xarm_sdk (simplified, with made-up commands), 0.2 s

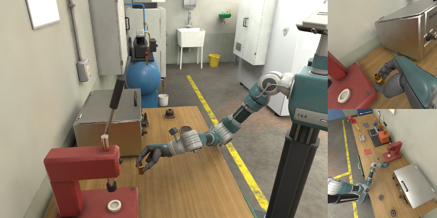R 575 -491 97, 81 -19 -56, -23 -97 -1, 16, tips 15 29 124, 24 60 126, 7 60 126, -10 43 56, -22 42 51. Camera 1119 14 709, -73 -53 -44, -58 81 -1
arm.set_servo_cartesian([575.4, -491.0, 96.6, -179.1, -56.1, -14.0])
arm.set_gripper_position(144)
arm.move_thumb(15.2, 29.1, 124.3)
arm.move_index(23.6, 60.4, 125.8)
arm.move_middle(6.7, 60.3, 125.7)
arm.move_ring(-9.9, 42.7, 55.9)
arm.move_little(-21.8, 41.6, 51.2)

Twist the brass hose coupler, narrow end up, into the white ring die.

arm.set_servo_cartesian([628.2, -483.2, 93.4, -179.0, -56.0, -6.6])
arm.set_gripper_position(16)
arm.move_thumb(17.2, 50.0, 117.3)
arm.move_index(21.8, 49.8, 122.3)
arm.move_middle(5.9, 49.6, 121.1)
arm.move_ring(-10.0, 43.0, 55.7)
arm.move_little(-21.5, 41.6, 51.3)
